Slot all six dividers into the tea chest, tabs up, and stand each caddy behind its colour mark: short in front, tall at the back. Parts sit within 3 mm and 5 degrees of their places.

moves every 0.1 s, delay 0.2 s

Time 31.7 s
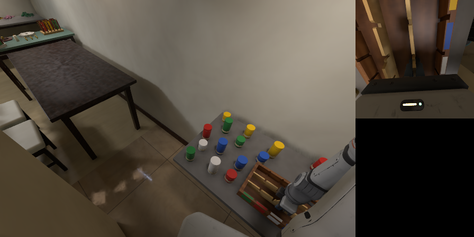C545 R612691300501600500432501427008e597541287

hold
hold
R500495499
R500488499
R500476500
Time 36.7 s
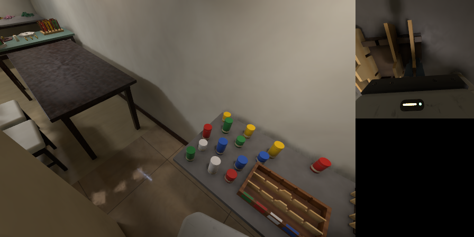C545 R696690269501600500435501424005e632564258

R500479500
R500488500
hold
hold
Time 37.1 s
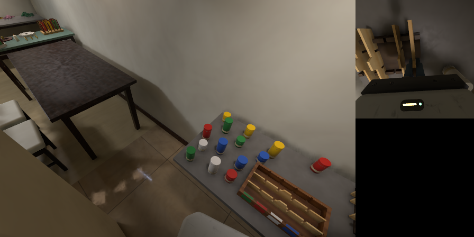C545 R696680269501600500435501424005e628558257

hold
R498494501500499500500
R495488502501498500500
R485482508501493500500
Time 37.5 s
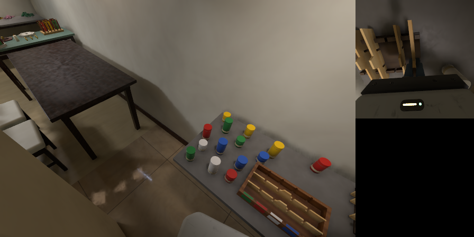C545 R696679269501600500435501424005e628558257

R474480514501488500500
R464481520502484500500
R459485523503482500500
R458490523503480501500
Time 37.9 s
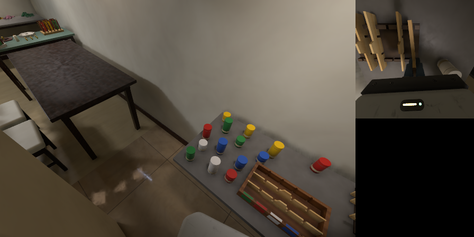C545 R688671273501600502445502417005e622551258

R457493524502480501500
R457494524502480501500
R456495524503480500500
R456497524503480501500
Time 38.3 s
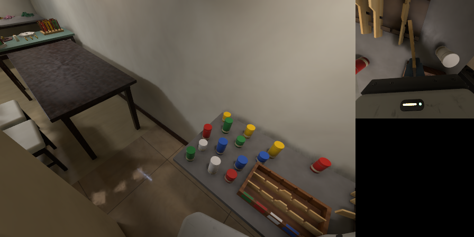C545 R670668283500600505470505405005e611541261

R457498523502480501500
R457498524502480501500
R457498524503480500500
R456499523503481500500
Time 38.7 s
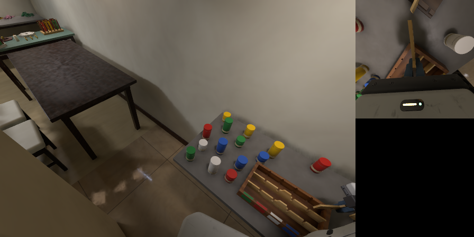C545 R652666293498600508499508400005e602535265

R457501523503481501500
R457501524503480501500
R457502524503480501500
R457503523503480500500
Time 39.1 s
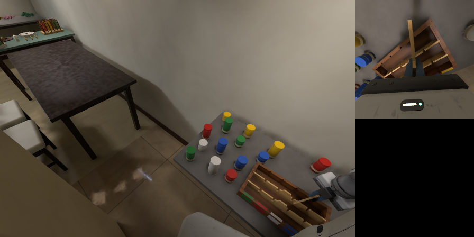C545 R634666303495599511527512405005e593531269

R457505523502480500500
R457508523502480501500
R457511523503481501500
R463516520503483501500
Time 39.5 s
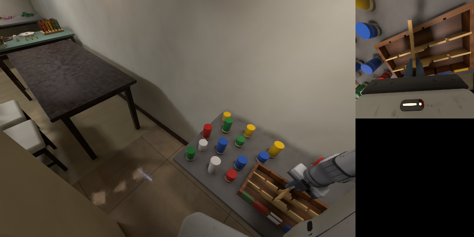C545 R615668313492599512554514417005e586530275

R470520515502486500500
R483519510501492500500
R493516504
R499510500
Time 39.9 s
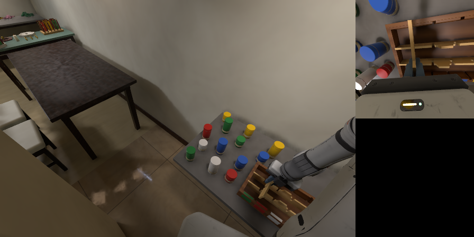C545 R601675321489599512571517432005e583532283

R500505500
hold
hold
R500500499500499500500
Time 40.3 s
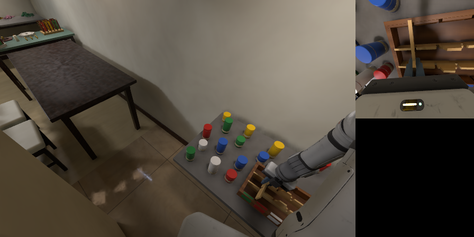C545 R600679321488599512572517433005e585535288

hold
hold
hold
R501504502501500500500
R501507503502500500500
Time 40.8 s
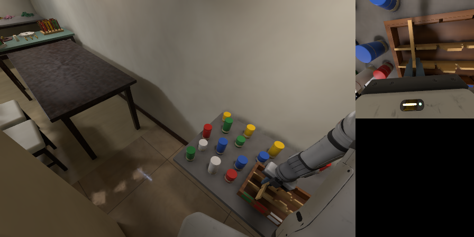C545 R600679321488599512572517433005e585535288

R502507502
R502503500
R502502499500500499500
R502503498499500499500
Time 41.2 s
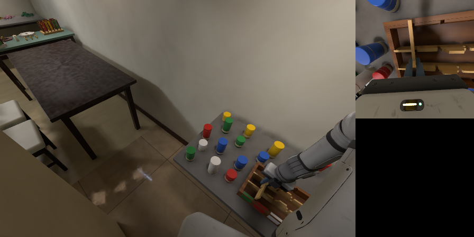C545 R600681322488598514572518434005e586536289

R502504497497500497500
R501506498494500494500
R500507500492500492500
R500508501491500491500
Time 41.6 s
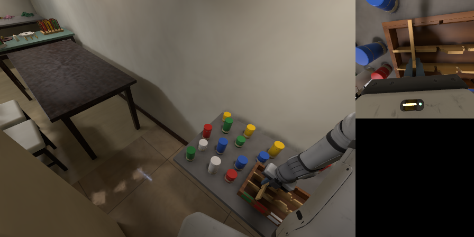C545 R601682322490599513573517433005e587537289

R501505502494500494500
hold
hold
hold
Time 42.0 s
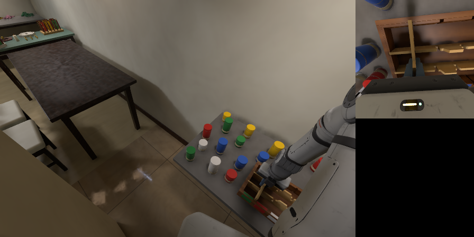C545 R600684321501600502573501432005e583538294

R501505501
R501511501
R501515501
R501514501
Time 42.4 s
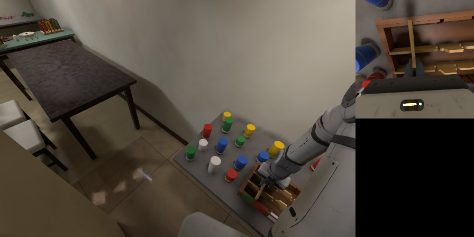C545 R601685321501600502573501432005e583539295

R501510501
R501506501500500500517
hold
hold
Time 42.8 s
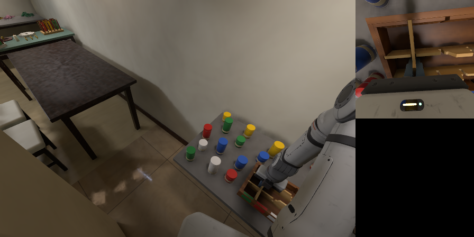C545 R601691321501600502573501432005e586543299

hold
hold
hold
hold
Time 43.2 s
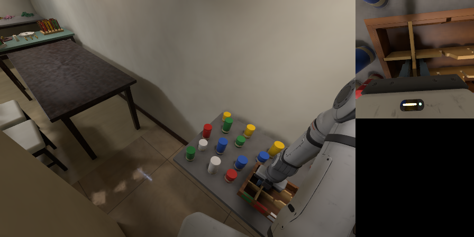C545 R601691322501600502573501432022e586543299

hold
hold
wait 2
R500494500
R500487500
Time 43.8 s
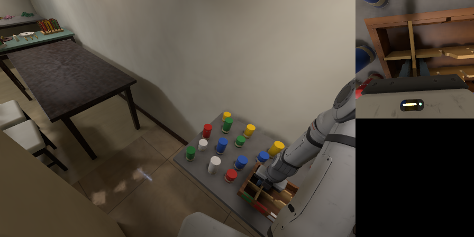C545 R601691321501600502573501432022e586543299

R500476500
R501466499
R508463496500503500500
R517466492500507500500
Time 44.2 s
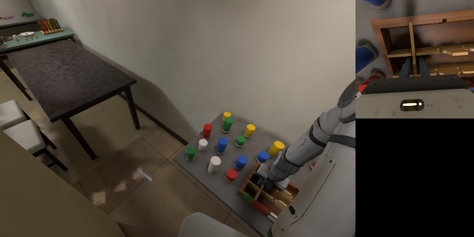C545 R601686321501600502573501432022e584539296

R530473488500513500500
R539480484500517500500
R543486481500519500500
R544489480500519500500
